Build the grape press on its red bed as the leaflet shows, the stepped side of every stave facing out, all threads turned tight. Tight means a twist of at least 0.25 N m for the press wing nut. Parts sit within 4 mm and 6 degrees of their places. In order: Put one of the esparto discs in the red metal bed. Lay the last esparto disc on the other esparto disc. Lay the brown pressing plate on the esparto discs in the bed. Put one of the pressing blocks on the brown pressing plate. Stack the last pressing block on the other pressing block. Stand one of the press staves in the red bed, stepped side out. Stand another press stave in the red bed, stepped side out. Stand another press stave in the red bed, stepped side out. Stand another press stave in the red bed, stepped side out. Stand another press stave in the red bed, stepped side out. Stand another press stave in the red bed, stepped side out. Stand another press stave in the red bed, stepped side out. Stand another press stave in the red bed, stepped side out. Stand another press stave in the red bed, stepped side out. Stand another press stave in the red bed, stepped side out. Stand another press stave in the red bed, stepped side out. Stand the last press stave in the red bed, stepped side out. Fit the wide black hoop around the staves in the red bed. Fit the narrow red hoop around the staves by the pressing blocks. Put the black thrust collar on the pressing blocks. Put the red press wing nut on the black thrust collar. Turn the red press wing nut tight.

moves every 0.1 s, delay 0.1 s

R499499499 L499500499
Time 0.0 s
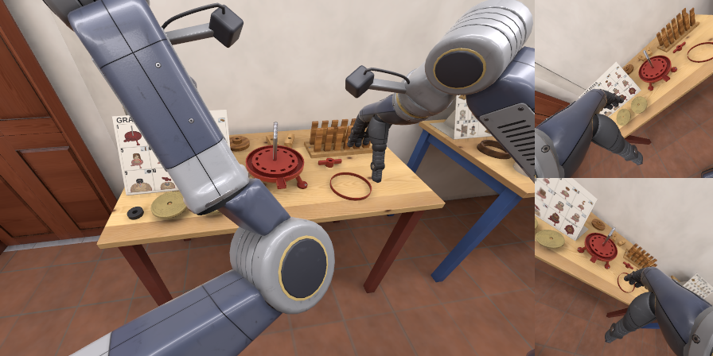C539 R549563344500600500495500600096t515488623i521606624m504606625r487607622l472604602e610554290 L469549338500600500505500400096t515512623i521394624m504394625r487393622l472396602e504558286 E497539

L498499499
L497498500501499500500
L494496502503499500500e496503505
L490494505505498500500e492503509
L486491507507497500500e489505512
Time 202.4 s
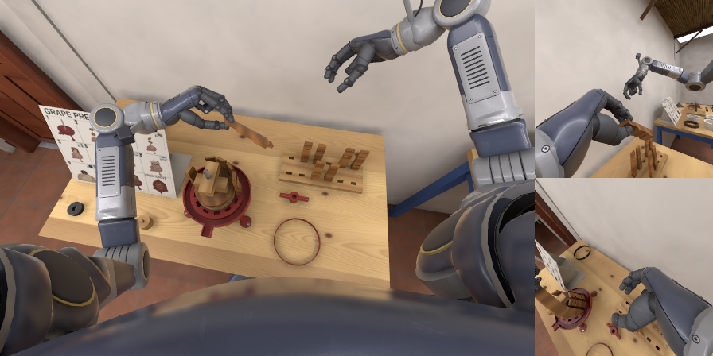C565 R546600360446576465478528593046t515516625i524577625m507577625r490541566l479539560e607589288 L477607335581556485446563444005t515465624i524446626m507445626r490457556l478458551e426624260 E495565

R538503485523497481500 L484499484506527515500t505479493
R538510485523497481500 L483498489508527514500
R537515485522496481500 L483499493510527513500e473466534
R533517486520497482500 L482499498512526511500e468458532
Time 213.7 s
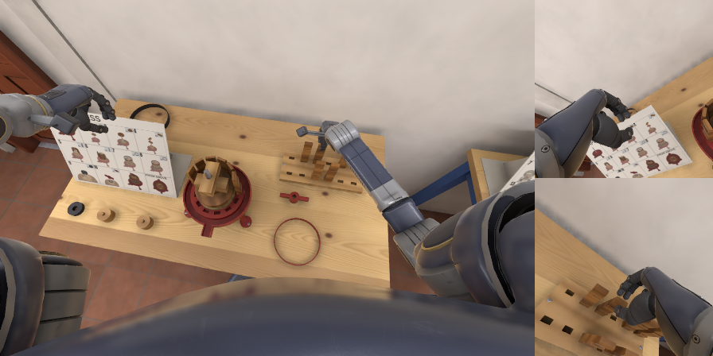C565 R551675363500600500518500598016t515532624i524563625m506564625r490540566l479539559e582621266 L408609338502598517487517402017t515469624i523438626m507437625r490460566l479460559e375571230 E495565

hold
Rl500500501
Rt500504500i500495500m500496500
Rt500505500i500494500m500495500
Rt500506500i500493500m500495500
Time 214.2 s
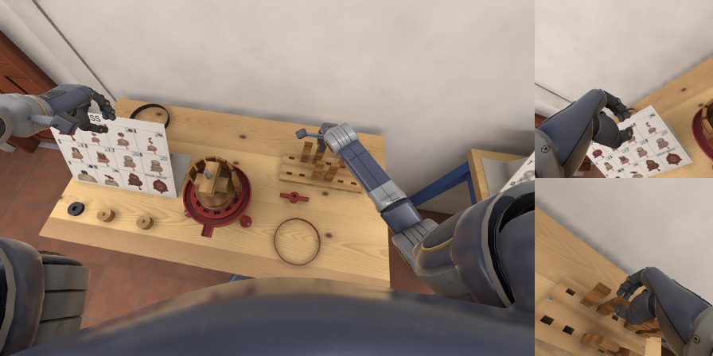C565 R551676363500600500518500598012t515533625i524560626m506560625r490540566l478539560e581622266 L408609338502598517487517402017t515469624i523438626m507437625r490460566l479460559e375571230 E495565

Rt500505500i500493500m500495500
Rt500502499i499498499m500499499
R501500499t501510497i498495498m500497498r500500499l501500499
Rt502518493i498493496m499494496r500500497l501500497
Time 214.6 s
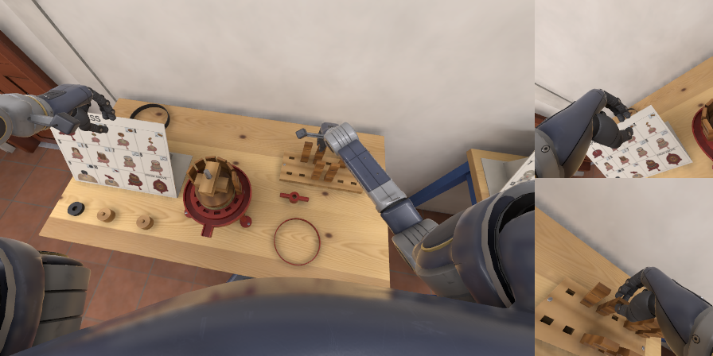C565 R551676363500600500519500598007t515535625i524556626m506557625r490540566l478539560e581622266 L408609338502598517487517402017t515469624i523438626m507437625r490460566l479460559e375571230 E495565

Rt502522492i498490496m499491496
Rt502520492r500500497l501500497
Rt502520492i498489496m500490496r500500497
Rr500500497l500500498
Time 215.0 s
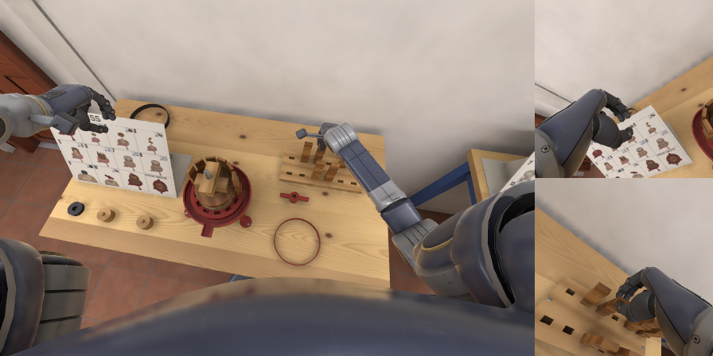C565 R551676363500600500518500598005t515537624i524557626m506557625r490540563l479539556e581622266 L408609338502598517487517402017t515469624i523438626m507437625r490460566l479460559e375571230 E495565

Ri497489496r500500497l500500498
hold
R501497499r500501497l500501498
R501486499
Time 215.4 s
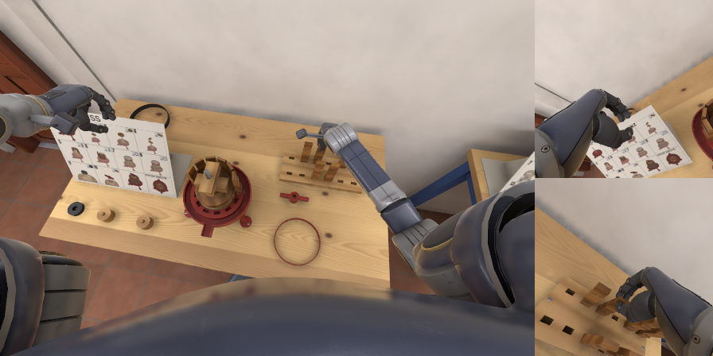C565 R551676363500600500518500598005t515537624i523556626m507557625r491540559l479539554e581622266 L408609338502598517487517402017t515469624i523438626m507437625r490460566l479460559e375571230 E495565

R500473498
R493467493t503520492r499501498l500501498e505497503
R485466487501499500500e503499501
R475469480501498500500
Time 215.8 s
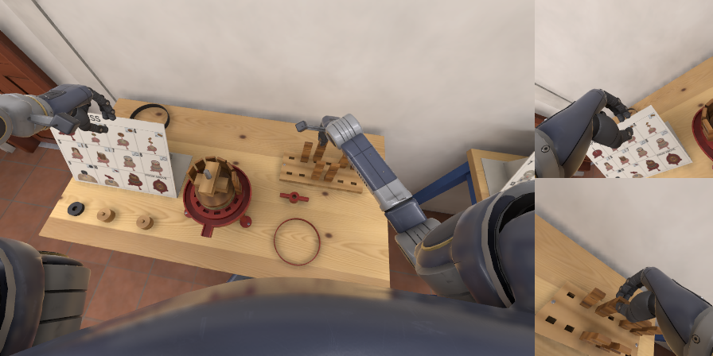C565 R548665361500600500518500598005t515537624i523557626m507557625r490541557l478541552e582621266 L408609338502598517487517402017t515469624i523438626m507437625r490460566l479460559e375571230 E495565

R468473474501497500500r500502499l500501499 L501499499
R464474471501496500500
R464474471501497500500e491503502
R464476471501497500500
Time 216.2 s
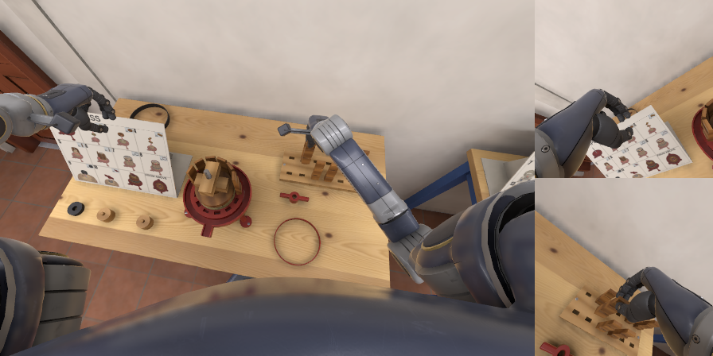C565 R534652351500600503514497599005t515537624i523557626m507557625r490543555l478542551e579623264 L408608338502598517487517402017t515469624i523438626m507437625r490460566l479460559e375571230 E495565

R464477471501497500500
R464478471501497500500
R463481470501497500500e489499518
R461484469501496500500e488498521
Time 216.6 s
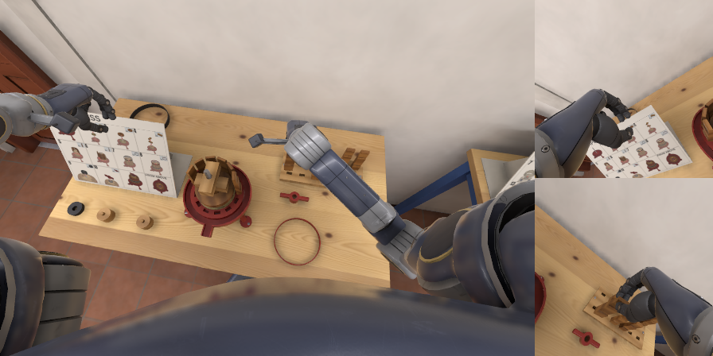C565 R517642339500600505510495599005t515537624i523557626m507557625r490543555l478542551e574624266 L408608338502598517487517402017t515469624i523438626m507437625r490460566l479460559e375571230 E495565

R461487469501496500500e483498521
R460492468501497500500e480497520
R460496467501496500500e477497520
R460500468501496500500e475497519
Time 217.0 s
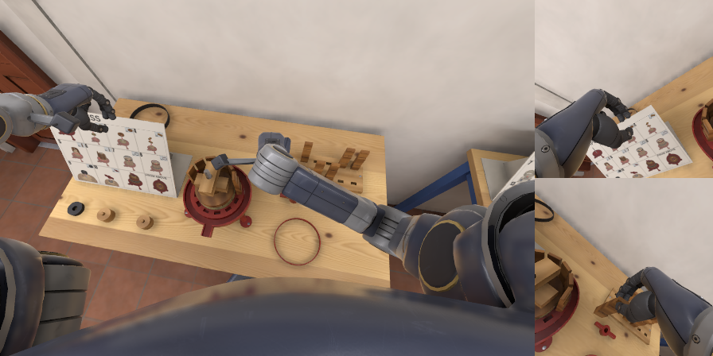C565 R499637325500600507504493600005t515537624i523557626m507557625r490543555l478542551e567624275 L408609338502598517487517402017t515469624i523438626m507437625r490460566l479460559e376571230 E495565

R460503468501497500500e472496517
R460507468501496500500e470495514
R460510467501496500500t501519493m499490495e469496511
R460511468501496501500e467495509
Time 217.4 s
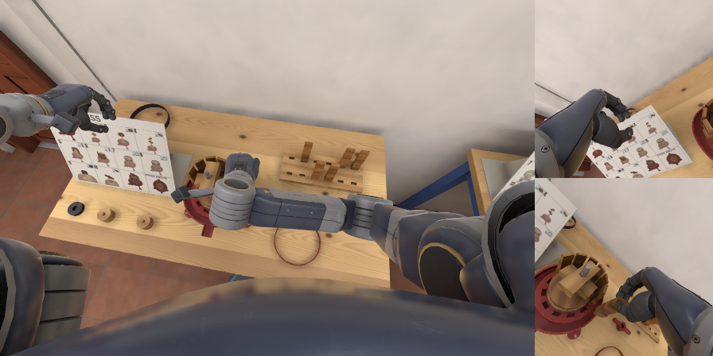C565 R481640312501600509499491600005t515537624i523557626m507557625r490543555l478542551e555622283 L408609338502598517487517402017t515469624i523438626m507437625r490460566l479460559e376571230 E495565

R461512469501496501500e466494507
R463514473501497501500e467493504
R467515480501497501500
R480516496
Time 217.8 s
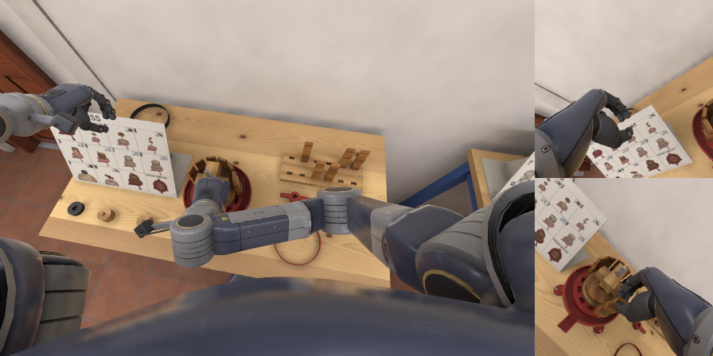C565 R464646300500599511494489599005t515537624i523556626m507557625r490543555l478542551e540619286 L408609338502598517487517402017t515469624i523438626m507437625r490460566l479460559e376571230 E495565

R493516511
R500510511
hold
R502499500501500500500
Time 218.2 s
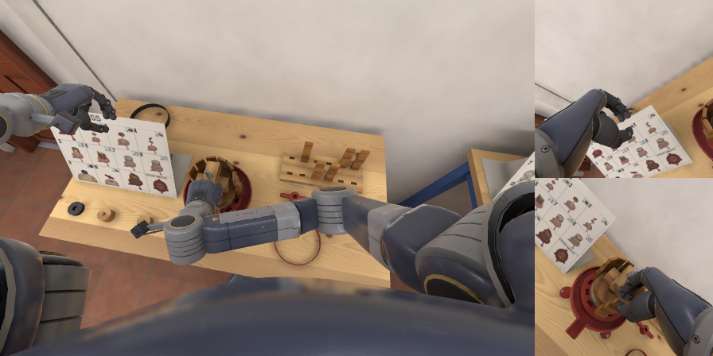C565 R460651303499599511493489599005t515537624i523556626m507557625r490543555l478542551e538619286 L408609338502598517487517402017t515469624i523438626m507437625r490460566l479460559e376571230 E495565

hold
hold
hold
hold
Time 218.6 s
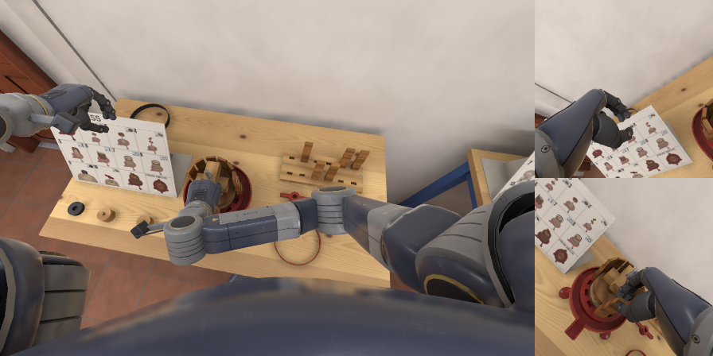C565 R460651303499599512493488599005t515537624i523556626m507557625r490543555l478542551e538619286 L408609338502598517487517402017t515469624i523438626m507437625r490460566l479460559e376571231 E495565

hold
hold
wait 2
R502499498
hold
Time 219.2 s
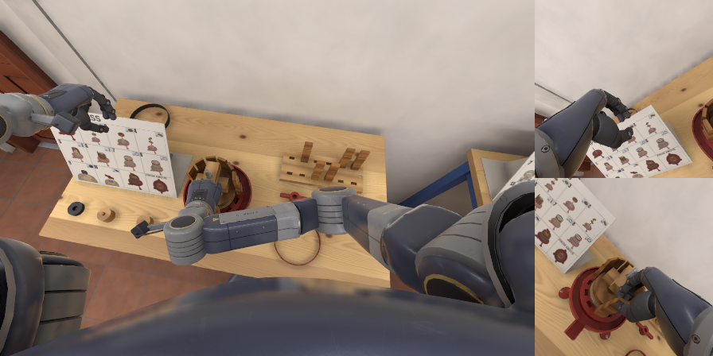C565 R460651303499599512493488599005t515537624i523556626m507557625r490543555l478542551e538619286 L408609338502598517487517402017t515469624i523438626m507437625r490460566l479460559e376571230 E495565

hold
R501500499
hold
R501500499500501499500i499490496
R502500500500502498500
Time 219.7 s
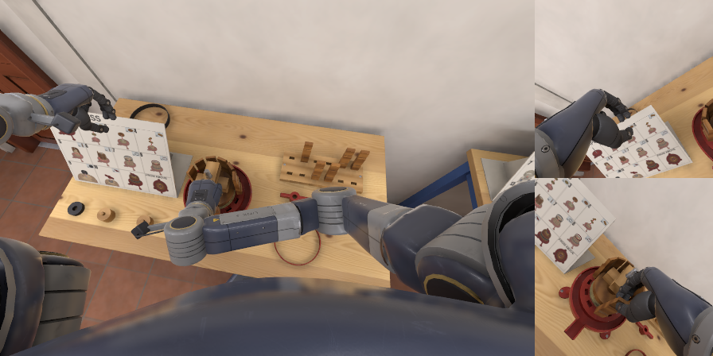C565 R460651303500599511493489599005t515537624i523556626m507557625r490543555l478542551e538619286 L408609338502598517487517402017t515469624i523438626m507437625r490460566l479460559e376571230 E495565

R502501500
R501503499
R501505499
R501505500
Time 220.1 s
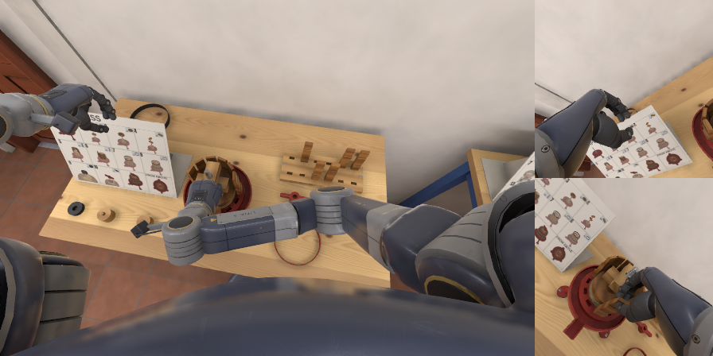C565 R460653303501599511495489599005t515537624i524556626m507557625r490543555l478542551e537618286 L408609338502598517487517402017t515469624i523438626m507437625r490460566l479460559e376571230 E495565

R501503500
hold
hold
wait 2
R501499498501501500500
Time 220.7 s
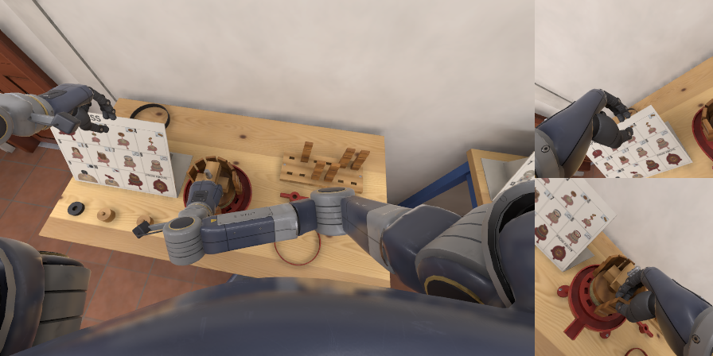C565 R460654303501599511495489599005t515537624i524556626m507557625r490543555l478542551e537619286 L408609338502598517487517402017t515469624i523438626m507437625r490460566l479460559e376571230 E495565

R500498498501502499500t502515495i498494498m499492496
Rt501505499i499498500m500497499
Rt500499500i500501500m500501500
Rt500498500i500502500m500502500
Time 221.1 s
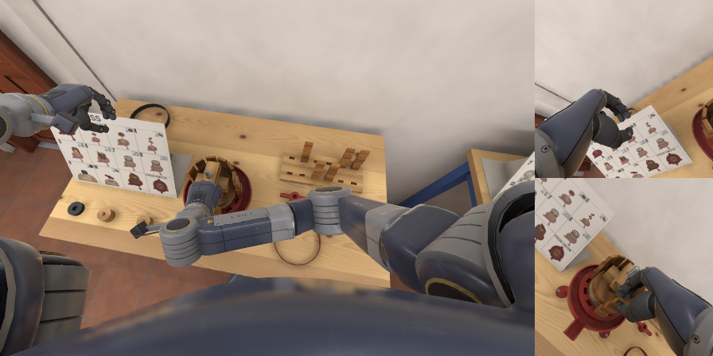C565 R460653303503599512496488599007t516536625i524557626m507557626r490543555l478542551e536618286 L408609338502598517487517402017t515469624i523438626m507437625r490460566l479460559e376571230 E495565

Rt500497499i500503499m500503499
Rt500496500i500504500m500504500
Ri500505500m500504500r500498504l500498504
Rt500498500i500503500l500499503
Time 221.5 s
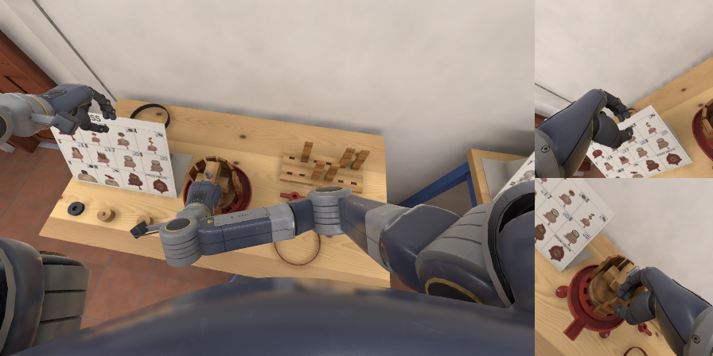C565 R460653303503599512496488599014t515532624i524561626m507561625r490543556l478542551e536618286 L408609338502598517487517402017t515469624i523438626m507437625r490460566l479460559e376571230 E495565

Rr500498507l501498505
Rr500500504l501499502
R501497498r500500502l500500502
R502484496r500500502l500500502
